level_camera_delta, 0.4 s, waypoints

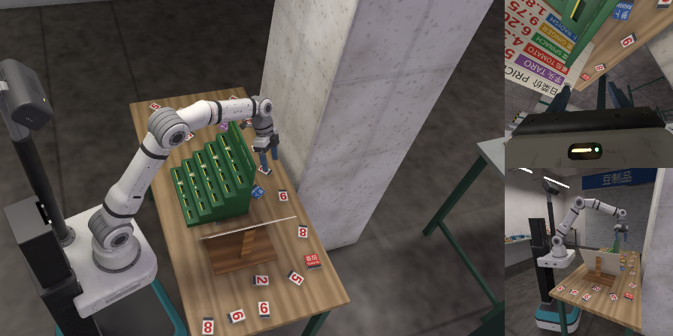R 206 1246 1069, 28 90 -34, 48 17 86, 72. Base. Camera 1572, 9 77 64, 99 -11 0

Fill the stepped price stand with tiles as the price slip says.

R603571461500528488500
